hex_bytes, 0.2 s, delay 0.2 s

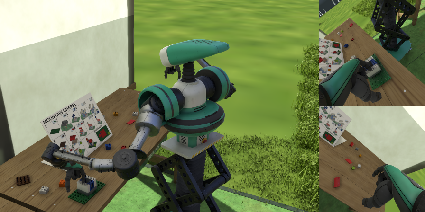R 105 706 1916, 0 100 0, -93 0 37, 49, tips 15 3 124, 15 91 125, 7 44 74, -10 40 66, -22 39 59. L -350 934 1108, 4 98 -19, -52 -14 -85, 49, tips 15 -3 124, 15 -91 125, 6 -44 74, -10 -40 66, -22 -39 60. Base. Camera 1798, 1 43 90, 100 -3 0

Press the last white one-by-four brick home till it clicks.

8008008008008008007DB8008008008008008008008008008008008008008008007F08197858018097E67EB80080080080280C806800800800800800800800800800800800800
